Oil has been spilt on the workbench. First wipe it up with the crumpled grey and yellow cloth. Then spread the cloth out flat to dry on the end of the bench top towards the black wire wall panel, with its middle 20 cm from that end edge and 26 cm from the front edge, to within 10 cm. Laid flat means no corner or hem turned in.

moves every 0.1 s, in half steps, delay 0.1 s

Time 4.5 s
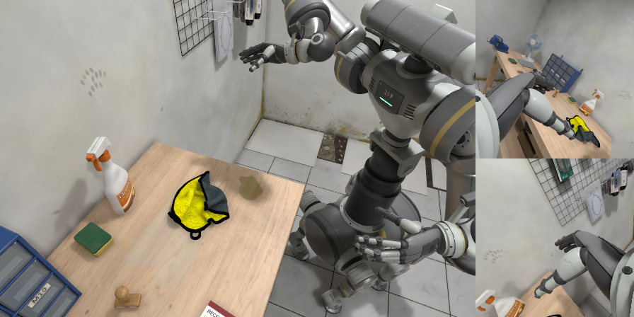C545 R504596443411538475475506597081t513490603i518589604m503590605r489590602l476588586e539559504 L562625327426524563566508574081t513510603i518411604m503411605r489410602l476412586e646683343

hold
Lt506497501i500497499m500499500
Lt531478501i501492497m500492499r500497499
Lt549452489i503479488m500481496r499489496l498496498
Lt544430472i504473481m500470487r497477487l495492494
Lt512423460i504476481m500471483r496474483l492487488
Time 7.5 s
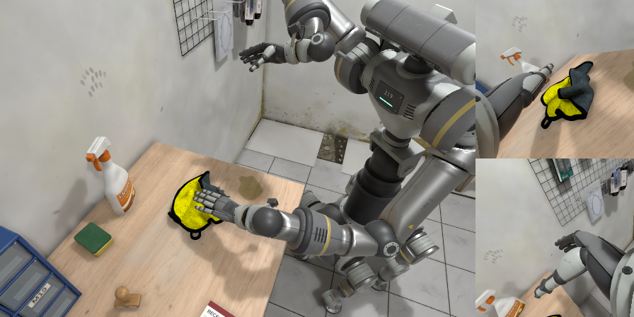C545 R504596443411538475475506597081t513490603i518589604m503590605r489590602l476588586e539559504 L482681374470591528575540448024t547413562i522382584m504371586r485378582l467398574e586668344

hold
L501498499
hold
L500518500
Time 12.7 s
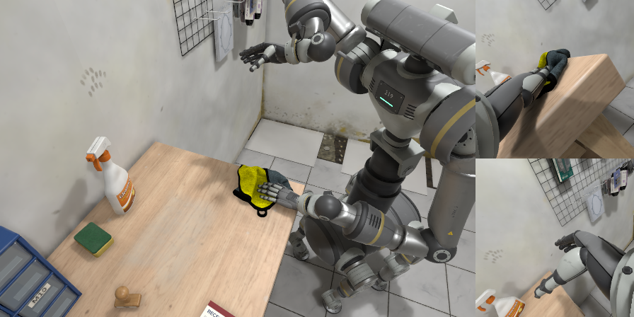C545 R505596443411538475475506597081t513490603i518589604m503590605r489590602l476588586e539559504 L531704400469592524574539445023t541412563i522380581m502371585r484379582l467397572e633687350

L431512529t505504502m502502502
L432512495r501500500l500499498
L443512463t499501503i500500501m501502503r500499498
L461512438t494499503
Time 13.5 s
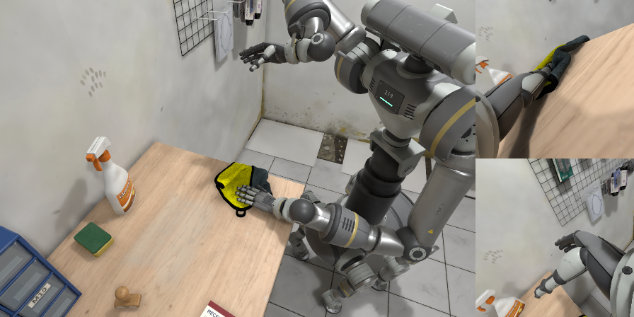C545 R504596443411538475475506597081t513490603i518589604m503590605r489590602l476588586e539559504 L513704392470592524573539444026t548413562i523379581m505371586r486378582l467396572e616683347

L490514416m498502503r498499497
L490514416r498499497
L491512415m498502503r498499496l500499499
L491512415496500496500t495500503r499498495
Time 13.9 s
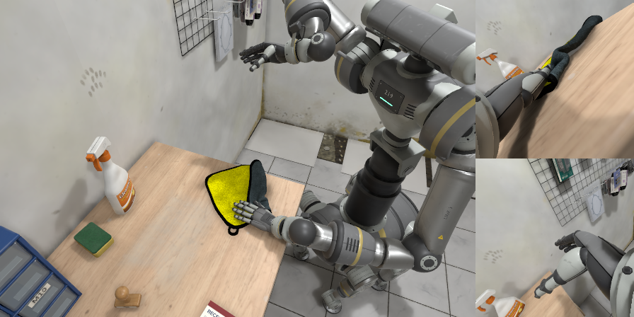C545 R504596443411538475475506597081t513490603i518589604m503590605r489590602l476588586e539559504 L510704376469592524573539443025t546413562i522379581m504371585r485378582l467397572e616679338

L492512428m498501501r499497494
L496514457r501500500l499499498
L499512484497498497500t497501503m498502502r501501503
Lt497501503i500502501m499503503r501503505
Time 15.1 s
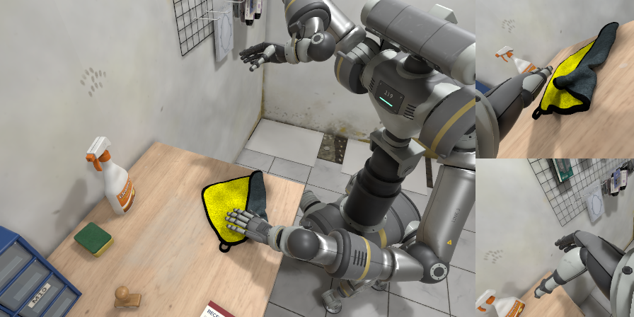C545 R504596443411538475475506597081t513490603i518589604m503590605r489590602l476588586e539559504 L506687360471593522574537443024t543413564i522380581m503373587r485379582l466396570e610670328

L464404479
L469418482
L483454491
hold
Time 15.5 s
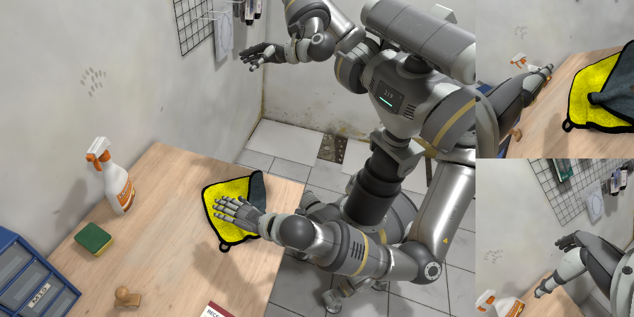C545 R504596443411538475475506597081t513490603i518589604m503590605r489590602l476588586e539559504 L499668356471593522574536443025t546413563i522380582m504371585r485379582l466396570e600662325

hold
hold
hold
Lt502501500m500501501l500500499
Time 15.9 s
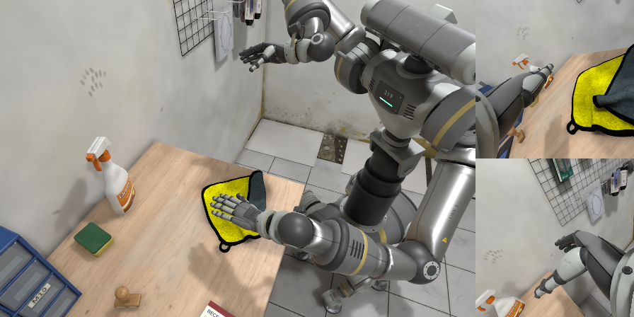C545 R504596443411538475475506597081t513490603i518589604m503590605r489590602l476588586e539559504 L498666356471593522574537443025t546413563i522380582m504371585r485379582l466396570e599661325

Lt514512507i498506507m499513511r500504504
Lt520535522i494516515m499552520r501529518l501512511
Lt506560536i492524518m500583498r504570511l507545516
Lt472576537i492524515m502576469r506582477l514567494
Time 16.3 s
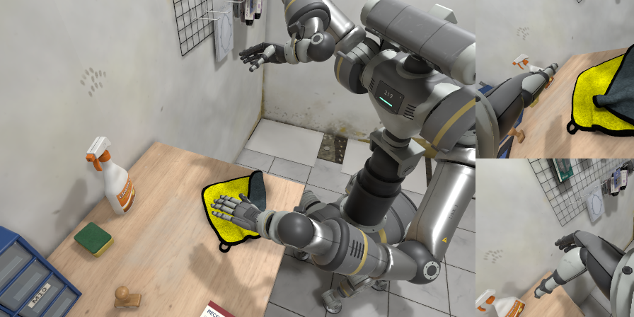C545 R504596443411538475475506597081t513490603i518589604m503590605r489590602l476588586e539559504 L498666356471593522574537443024t558423569i520385588m503387598r485385588l467399574e599661325

Lt454568523i496518509m503544461r506559460l514558469
Lt457545507l513528464
Lt477523498l506504478
Lt491509498m500501495r500501494l501500493
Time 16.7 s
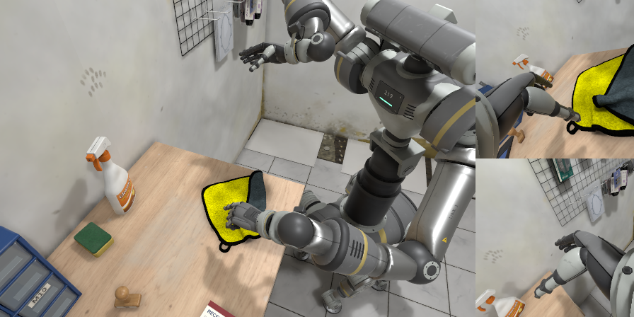C545 R504596443411538475475506597081t513490603i518589604m503590605r489590602l476588586e539559504 L498666356471593522574537443053t525501606i513410603m505463567r492466563l482467558e599661325

Lt495503499r500500496l500499497
Ri499500500m500496500r500499500
Ri498500500m500476497r500485501l500495502 Lt497500500l500500499
Ri496500500m501455480r501459492l502472506
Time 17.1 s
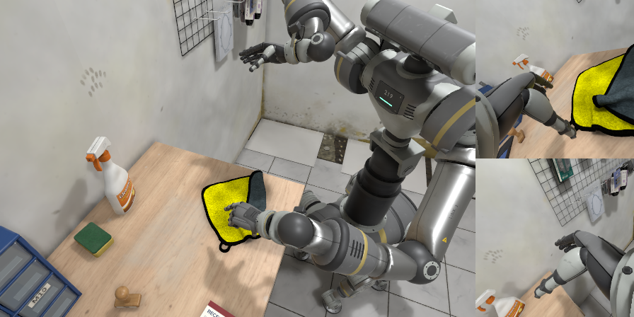C545 R504596443411538475475506597081t513490603i518589604m503589605r489590602l476588586e539559504 L498666356471593522574537443060t514510603i513411604m505464563r492467556l482467550e599661325

Ri496500500m502454466r502447467l506450491
Rm501471461r502461457l506451467
Rm501489474r501484464l502472461
Rr501497483l501493472
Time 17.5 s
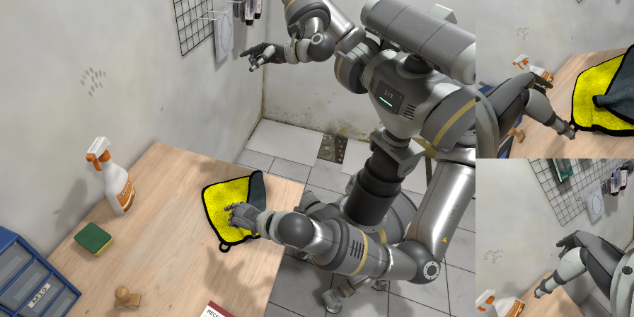C545 R504596443411538475475506597062t513490603i513588604m505539574r491536575l481539579e539559504 L498666356471593522574537443060t513510603i513411604m505464563r492467556l482467550e599661325

hold
Rr500499496l501500496
Rr500500497
Rr500500498
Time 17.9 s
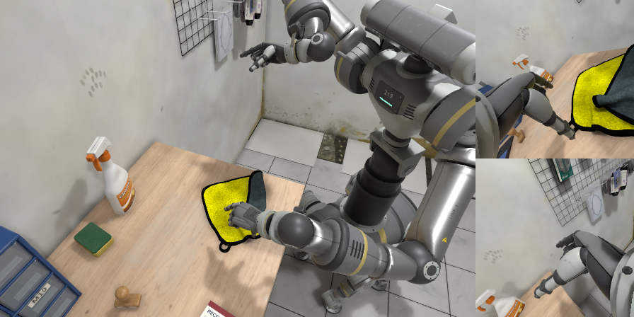C545 R504596443411538475475506597060t513490603i513588604m505536563r492533558l482532551e539559504 L498666356471593522574537443060t513510603i513411604m505464563r492467556l482467550e599661325

R486514488503496497500t500503501i500497501 L499502501503490497500t500497501i500509502
R457542466509486492500t500506501i500493501 L497506503509472495500t500494501i500512502
R434566447513480488500t500509501i500490501 L494510505513458493500t500491501i500514501
R425574441513478485500t500511501i500489500 L493508507516454493500t500489500i500512500
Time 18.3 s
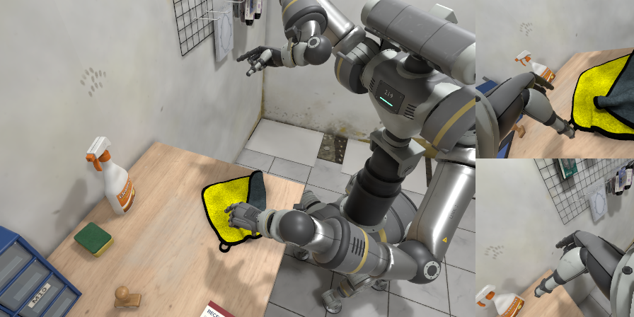C545 R500600439413541472471504596056t513492604i513584605m505536563r492533556l482532550e537561502 L498667356471593522580536452055t513508604i513418605m505464563r492467556l482467550e600662325

R424572440515476483500t500511500e469522461 L494508508517452495500t499489500i499511500
R427572440516476485500t500511500i500494499 L496508507516452493500t499489500i499511500
R427572440515476486500t500511500i500493500 L496510507516454493500t500489500i500505500
R425574439513476485500t500511500i500490500 L494510505516452493500t500493500
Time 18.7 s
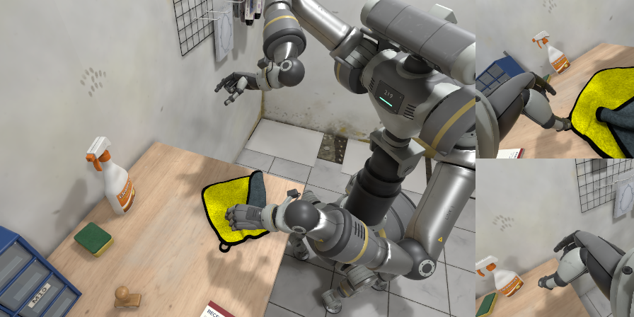C545 R484616426424554464456498590037t513505605i513573605m505536563r492533556l482532550e529566493 L497668358468592522592536487034t512495604i512433605m505464563r492467556l482467550e602668331

R431572444513476485500t500504500i500495500e464556468 L494510508516452493500t501492500i501509499m500500499r500500499
R443572449515476486500t500502500i500495500 L494508508516452493500t500501500i500501500m500499500
R460574455515476486500t500502500 L494510508516452493500t500499500i500501500
R478572460513474485500i500495499 L496510507517454492500t500498500i499500500
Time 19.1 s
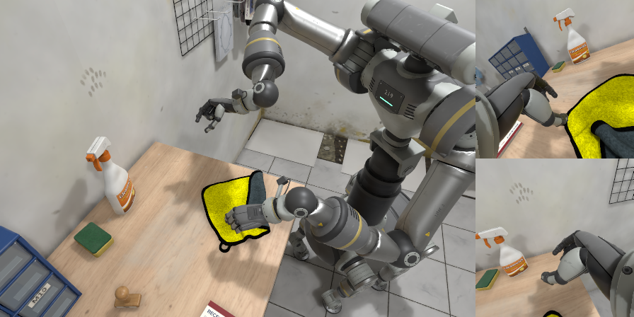C545 R470633414438566458441495580025t513513605i513565606m505536563r492533556l482532550e522576485 L495670359464591521592530524022t513486605i513440605m505464562r492467556l482467550e601675341

R497572467515476483500t501512498i501487497m500500498r500500498l500501499 L496510507517454492500t501483497i501515497m500500498r500499499l500500499e479510536
R511572476516476485500t500501500i499500500m500500499r500501500l500501500 L494508508514452492500t500499500i500499500m500501500r500499500l500500501e477496514
R518574478515476486500m500500501e486540491 L493508507514452492500t500501500l500500501e474488502
R520572478513476485500m500500501r500500501l500500501e486546494 L494508508516454493500i499491501m500500501r500500501l500500501e472484502
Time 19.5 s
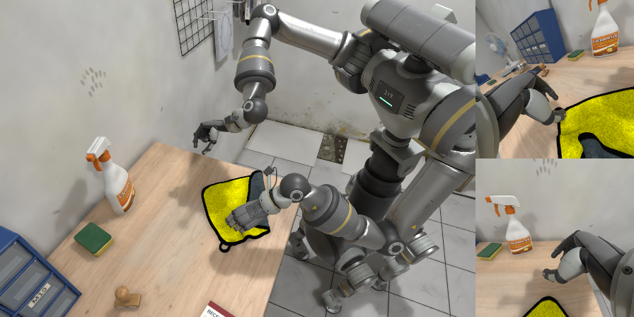C545 R469649407454577457427494568014t513520604i514556604m505536561r492533555l482533549e518583479 L494673361463591520579520558011t513478603i513446604m505463561r492466555l482467550e597677349

R520574481513478485500i500503500 L494510508516454493500e469482502
R519572479513478485500 L494510508516454493500e466478502
R519572479515478486500 L496514507516456493500e466480502
R516570482512482489500 L497520506513462493500e473484503
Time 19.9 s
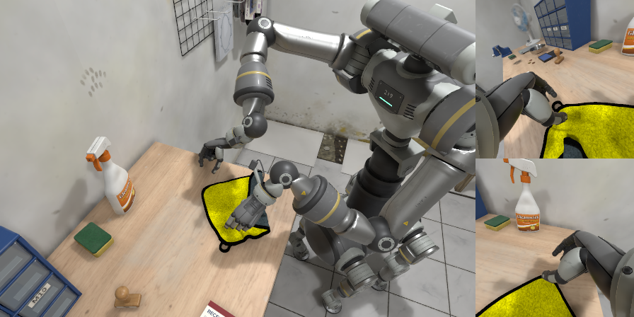C545 R474665402470586458416497554022t513516605i513563605m505536562r492534556l482533550e516591476 L493674362461590517555508583022t513484604i512437605m505463562r492466556l482467551e590673350

R512568489509486492500e492550491 L496528504509472495500e484490507
R507562493504490493500e493556498 L497538503506482497500e497500511
R506562497 L499548501504490499500e508510512
R503560497 L499554501e512514510
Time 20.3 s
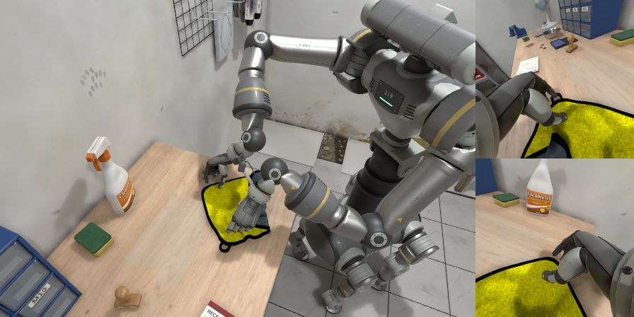C545 R477680400481590462410500544022t513516605i513563605m505536562r492534556l482533550e514600474 L492681363460591515535500594022t513484604i512437605m505463562r492466556l482467551e587671351

R500550497501500501500 L500548500e511512506
R499524499 L501526501
hold
R501498499
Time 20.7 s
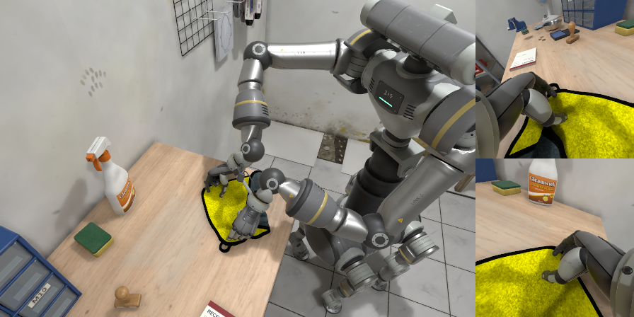C545 R477690399482590461410501543022t513516605i513563605m505536562r492534556l482533550e514607471 L492690363460590516534499594022t513484604i512437605m505463562r492466556l482467551e589674352

L500500500
R500502500 L499502501
R500502500 L499502501
R500504500 L499504501
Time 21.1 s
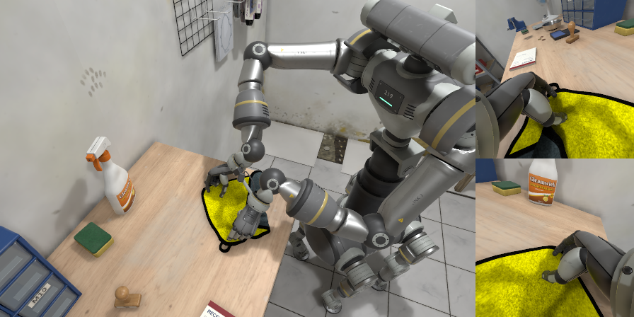C545 R477690399482590461410501543022t513516605i513563605m505536562r492534556l482533550e514607471 L492690363460590516534499594022t513484604i512437605m505463562r492466556l482467551e590674352

L500504500499498499500
R500504500 L500504500
R500504500
R500506500t500505500i500498500 L500502500t500496500i500502500
